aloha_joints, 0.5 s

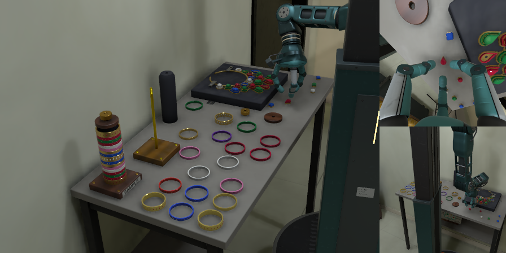R joints -66 0 83 31 -110 53, 129 248 50, -1 0 -100, 96 29 -1, 35, tips 0 -26 153, 22 13 153, -22 13 152. Torso joints 830. Base. Camera -1338 158 739, 83 25 -49, 26 -96 -5
[-1.158, 0.007, 1.455, 0.547, -1.917, 0.928, 0.24, 0.000, -0.026, 0.153, 0.022, 0.013, 0.153, -0.022, 0.013, 0.152, 0.830, 0.000, 0.000, 0.000]

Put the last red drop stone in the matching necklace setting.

[-1.147, 0.005, 1.412, 0.555, -1.843, 0.944, 0.18, 0.000, -0.021, 0.153, 0.017, 0.010, 0.153, -0.019, 0.011, 0.153, 0.830, 0.000, 0.000, 0.000]
